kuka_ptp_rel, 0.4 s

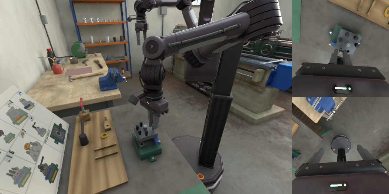R joints 156 3 -125 83 -77 68 157, 443 -19 358, 0 0 -100, 0 -100 0, 110. L joints 49 137 -60 123 -72 23 -36, 193 537 123, 0 0 -100, 83 -56 0, 17. Torso joints 692. Base. Camera 60 961 481, 31 -83 -47, -94 -34 -3

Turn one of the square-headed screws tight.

R: PTP_REL {A1 -0.16, A2 0.12, A3 0.18, A4 0.16, A5 0.08, A6 -0.26, A7 0.25}
L: PTP_REL {A1 1.66, A2 -0.89, A3 -0.52, A4 -0.28, A5 -1.44, A6 -0.85, A7 51.37}
L: GRIP(16.9)
SET_torso({t1 1.2})
